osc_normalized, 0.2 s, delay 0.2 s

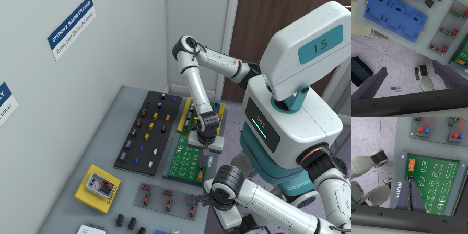R 337 -40 38, 0 0 -100, 82 -58 0, 5. L 436 251 190, 0 0 -100, 0 -100 0, 128. Base. Camera 659 508 1040, -23 -62 -75, -94 34 0

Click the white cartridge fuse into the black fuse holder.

[-0.001, 0.000, 0.016, 0.000, 0.000, 0.000, 0.72, 0.000, 0.000, 0.000, 0.000, 0.000, 0.000, -1.00, 0.000, 0.000, 0.000]
